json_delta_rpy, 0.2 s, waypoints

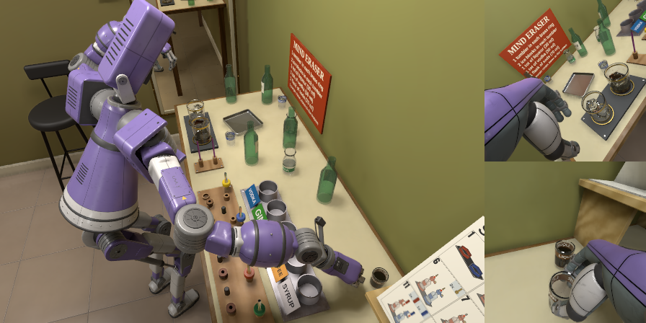R 273 -771 50, 39 10 -91, 24 -97 0, 33, tips 15 21 124, 21 71 126, 4 69 126, -13 61 122. L 430 310 271, 0 0 -100, -61 79 0, 40, tips 15 -19 125, 24 -74 125, 6 -75 125, -10 -40 66. Base. Camera -255 -922 956, 49 54 -69, 71 -70 -4

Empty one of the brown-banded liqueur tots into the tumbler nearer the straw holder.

{"right": {"position": {"x": 0.0, "y": 0.0, "z": -5.0}, "rotation": {"roll": 0.0, "pitch": -0.1, "yaw": 0.2}, "grip": 0.22, "thumb": {"thumb_x": 0.0, "thumb_y": -1.0, "thumb_z": 0.0}, "index": {"index_x": 0.0, "index_y": 1.0, "index_z": 0.0}, "middle": {"middle_x": 0.0, "middle_y": 1.0, "middle_z": 0.0}, "ring": {"ring_x": 0.0, "ring_y": 1.0, "ring_z": 0.0}}, "left": {"position": {"x": -0.1, "y": 0.2, "z": 0.0}, "thumb": {"thumb_x": -0.7, "thumb_y": 0.2, "thumb_z": 0.0}, "index": {"index_x": 0.0, "index_y": -0.1, "index_z": 0.0}, "middle": {"middle_x": 0.0, "middle_y": -0.1, "middle_z": 0.0}, "ring": {"ring_x": 0.0, "ring_y": 0.0, "ring_z": 0.1}}, "base": {"forward": 0.0, "left": 0.1, "turn_left": 0.0}}
